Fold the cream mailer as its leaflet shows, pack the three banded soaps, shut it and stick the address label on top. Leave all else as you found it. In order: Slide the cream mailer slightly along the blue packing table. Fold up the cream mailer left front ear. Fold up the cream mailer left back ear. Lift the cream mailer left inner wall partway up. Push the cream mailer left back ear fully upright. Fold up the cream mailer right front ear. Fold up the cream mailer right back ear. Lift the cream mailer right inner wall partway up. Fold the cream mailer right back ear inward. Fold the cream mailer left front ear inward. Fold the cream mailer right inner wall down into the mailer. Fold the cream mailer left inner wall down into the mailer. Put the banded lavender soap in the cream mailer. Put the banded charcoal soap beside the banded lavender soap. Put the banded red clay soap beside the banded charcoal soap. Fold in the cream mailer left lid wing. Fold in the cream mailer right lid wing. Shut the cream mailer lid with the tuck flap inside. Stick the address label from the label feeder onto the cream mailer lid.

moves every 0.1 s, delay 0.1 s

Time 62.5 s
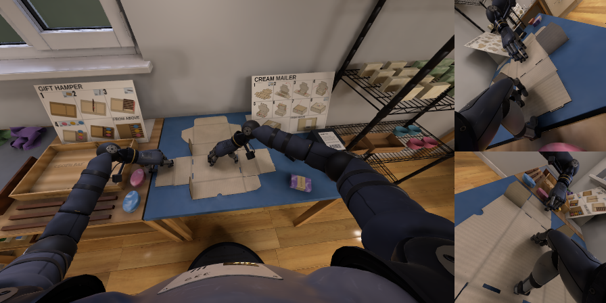C551 R496651350497600503401497488096t515488622i521606624m504607625r487607622l472604602e584594309 L426654343513598513405516474030t516484607i516422608m506456574r490460566l478461560e394614256 E495552

hold
hold
L506505503
L506505503t499495499
Rm501505501
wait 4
L506502504500501495500t499495498
L506498504501501492500
L508495505502500488500
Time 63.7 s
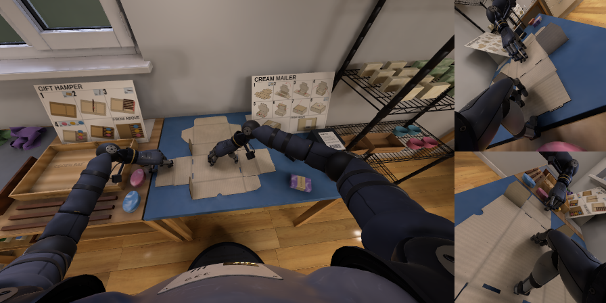C552 R496651350497600503401497488096t516488622i521606624m504606625r487607622l472604602e584594309 L426654343516598514405519475030t516484607i516422608m506456574r490460566l478461560e394614256 E495552

R501523496 L510492505504500484500
L511490505504500482500
Rm500505501 L512490504504501482500
L514490505504501483500t498492496
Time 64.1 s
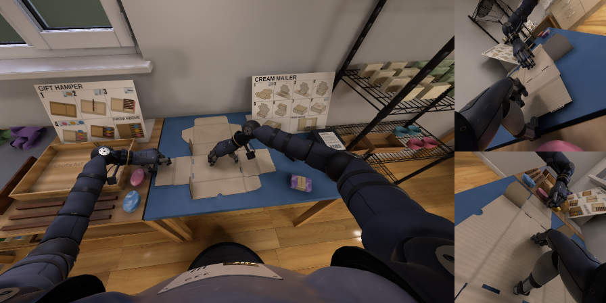C551 R497651350497600503401497488096t516487622i521606624m504606625r487607622l472604602e585594309 L427649343535592518411538476032t516487608i516422608m506456574r490460566l478461560e396616255 E495552

R502523496m500506501 L515490505504500483500t499491496
Rm500508501 L516490505503500485500t500491496
Rm500508501 L507490504502500489500t501500500
R500523496m500507501 L503490503501500493500t501505502
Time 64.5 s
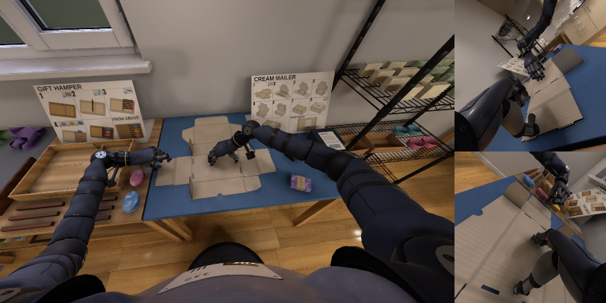C552 R496651350497600503401497488096t517488622i521606624m504606626r487607622l472604602e583594309 L432644343553582523421557479023t515478604i516422608m506456574r490460566l478461560e399618255 E495552

L502492502
Rm500507500 L495496501498499504500
Rm500508500 L487501501497499512500
L482509501496500516500t500501500
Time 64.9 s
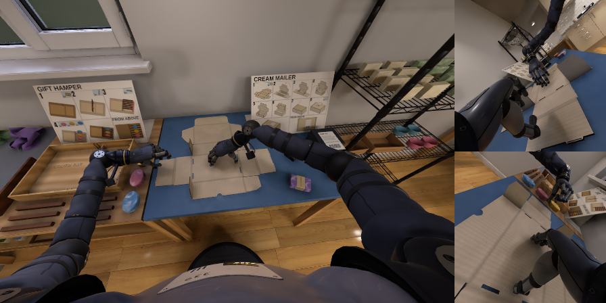C552 R496651350496600503401497488096t517488622i521606624m504605626r487607622l472604602e583594309 L431640343552582523420556478029t516483607i516422608m506456574r490460566l478461560e397617254 E495552

Rt501505501m500508500 L483517501495501517500
L489526501495500518500
Rm500509499 L496530502495500518500
L500527503495500515500
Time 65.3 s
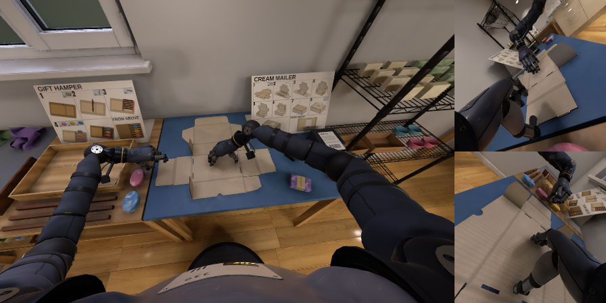C552 R496651350496600503401497488096t517488622i521606624m504605626r487607622l472604602e584594309 L425648342529594517409532476029t516484607i516422608m506456574r490460566l478461560e393614255 E495552

L502519504496500512500
L506511504498500507500
Rm499510499 L508506503
L506505503
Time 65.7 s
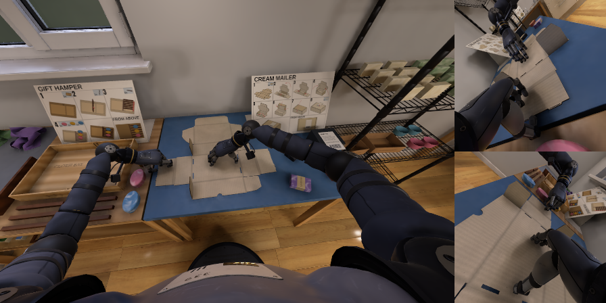C552 R496651350497600503401497488096t517488622i521606624m504605625r487607622l472604602e583594309 L426654343514598513405517475029t515484607i516422608m506456574r490460566l478461560e394614257 E495552

Rt501505501
L504506502t501499500
Rm500509500
hold
Lt502498499
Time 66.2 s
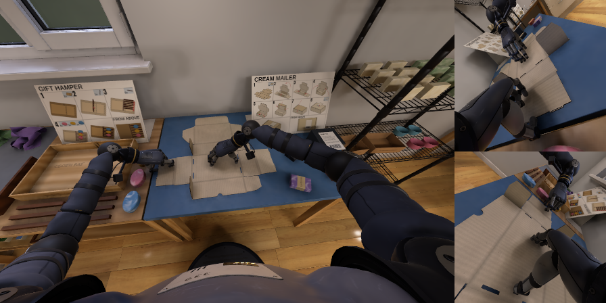C552 R496651350497600503401497488096t516487622i521606624m504607625r487607622l472604602e584594309 L427654343513598513405516474030t516485607i516422608m506456574r490460566l478461560e394614257 E495552

Rt501506501
hold
Rm501509501 L504506502t502497499
Rm501508501
hold
Rt500505501 L504506502
Lt501497499
hold
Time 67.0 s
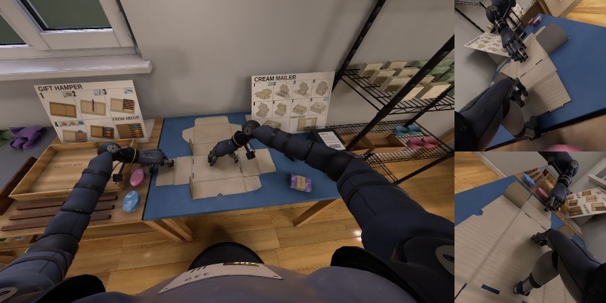C552 R496651350496600503401497489096t516487622i521606624m504607626r487607622l472604602e584594309 L427654343513598513405516475030t516484607i516422608m506456574r490460566l478461560e394614257 E495552

Lt501497499
L504505502
hold
Lt501497499
Rt500506501
Rm500508499
Rt499506501 Lt501497499
hold
hold
hold
Rm501507500
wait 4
L505506503
L506506504
Rm501506501 L506502504500501496500t501497499
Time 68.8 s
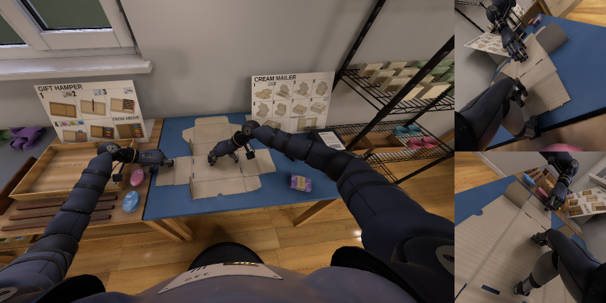C551 R496651350497600503401497489096t516487622i521606624m504607625r487607622l472604602e584594309 L427654343513598513405516474029t516484607i516422608m506456574r490460566l478461560e394614257 E495552

L507498504501501492500
Rt499506501 L509495504502501487500
L511493504503500484500
L513491504504500482500t499494497
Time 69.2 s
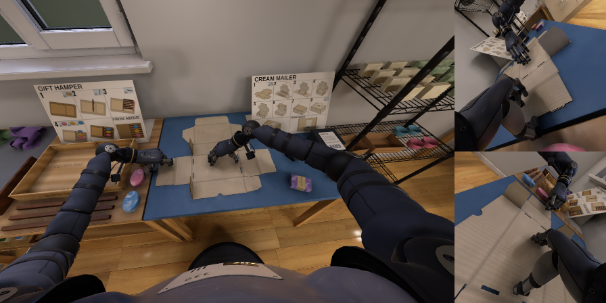C552 R496651350497600503401497489096t516487622i521606624m504606625r487607622l472604602e585594309 L428652344524596515407527476032t517487609i516422608m506456574r490460566l478461560e396615257 E495552

Rt498506502 L513490504504500482500
R501523496 L514490504504500482500t499490495
Rm500508500 L516490504503501483500t498489495
R504522498 L509491504502500487500t499497498
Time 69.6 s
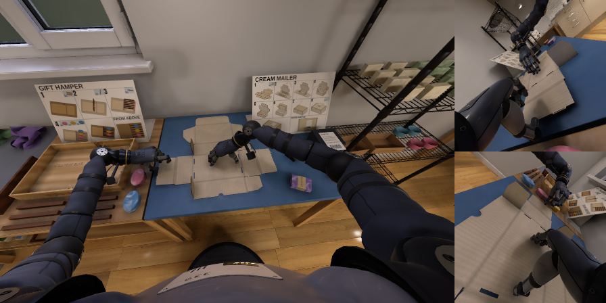C552 R496651350496600502401497489096t514485621i521606624m504611625r487607622l472604602e584594309 L432647344546586521416550479026t517481606i516422608m506456574r490460566l478461560e399618256 E495552

Rm500501501 L503490504503499489500t500504501
R502522498t500506501m500499501 L502492502502499493500t500505502
Rm500498502 L502492502500500497500
Rm500497502 L496494502498500505500
